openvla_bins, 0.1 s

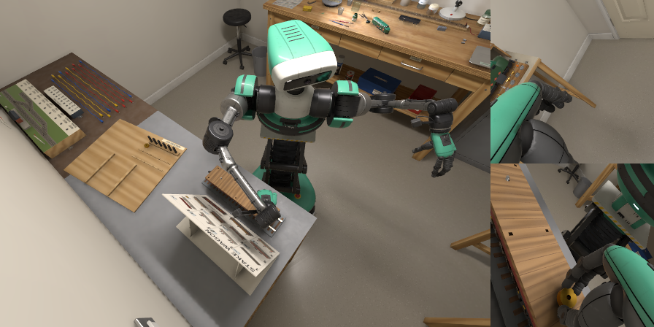R 68 174 943, 5 50 86, 2 -87 50, 19, tips 15 29 124, 23 62 125, 6 63 125, -10 43 56, -22 42 51. L 712 -5 910, 5 54 84, -28 -80 53, 96, tips 15 12 123, 21 -106 124, 4 -106 125, -13 -107 122, -28 -104 102. Base. Camera 1826, -5 -55 -84

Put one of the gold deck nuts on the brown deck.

128 128 128 130 151 161 11 128 128 128 128 128 128 128 128 128 128 128 128 128 128 128 128 128 128 128 128 128 255 128 128 128 128 128 128 128 128 128 128 128 128 128 128 128 128 128 128
